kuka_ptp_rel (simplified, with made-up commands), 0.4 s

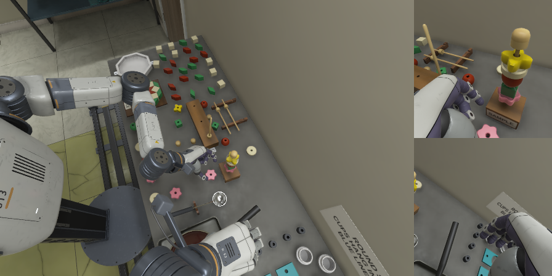R joints 100 52 -81 107 -104 78 -135, 574 -199 278, 0 0 -100, 98 20 0, 70, tips 15 5 124, 21 89 126, 4 90 126, -12 90 121, -28 92 108. L joints 64 21 -79 108 19 -102 140, 580 29 83, 44 -34 -83, -58 -81 2, 39, tips 16 -9 124, 15 -84 125, 6 -43 74, -10 -40 66, -22 -40 59. Torso joints 665. Camera 536 -194 773, 7 44 -89, 98 -18 -1

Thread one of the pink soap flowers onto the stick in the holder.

R: GRIP(70.0)
L: PTP_REL {A1 -2.06, A2 -2.97, A3 -2.01, A4 -4.55, A5 -2.52, A6 -2.23, A7 4.17}
L: GRIP(39.1)
